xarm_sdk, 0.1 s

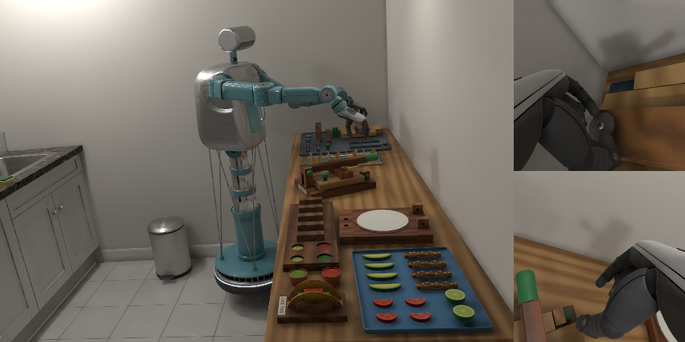R 703 -375 223, 4 16 -99, 97 -25 -1, 28, tips 14 17 124, 15 77 125, 6 43 74. L 599 545 72, 11 -5 -99, -65 -76 -4, 16, tips 17 -24 107, 18 -68 108, 6 -44 65. Base. Camera 950 -2261 734, -34 89 -31, 94 32 -11
right.set_servo_cartesian([702.9, -375.0, 222.5, -179.7, -9.5, 75.3])
right.set_gripper_position(252)
right.move_thumb(14.5, 16.9, 124.2)
right.move_index(14.8, 77.5, 125.4)
right.move_middle(6.2, 43.2, 73.7)
left.set_servo_cartesian([598.8, 544.8, 72.0, -177.8, -6.5, -41.0])
left.set_gripper_position(145)
left.move_thumb(17.0, -24.5, 106.5)
left.move_index(17.5, -68.2, 108.3)
left.move_middle(6.2, -43.6, 65.1)
base.move(0.0, 0.0, 0.0)

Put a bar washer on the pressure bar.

right.set_servo_cartesian([703.0, -374.9, 222.5, -179.7, -9.5, 75.3])
right.set_gripper_position(250)
right.move_thumb(14.6, 17.3, 124.2)
right.move_middle(6.2, 43.3, 73.9)
left.set_servo_cartesian([598.8, 545.1, 66.1, -177.8, -6.5, -41.0])
left.set_gripper_position(13)
left.move_thumb(16.7, -26.6, 105.3)
left.move_index(18.1, -64.0, 106.8)
left.move_middle(6.1, -43.6, 65.0)
base.move(0.0, -0.1, 0.0)
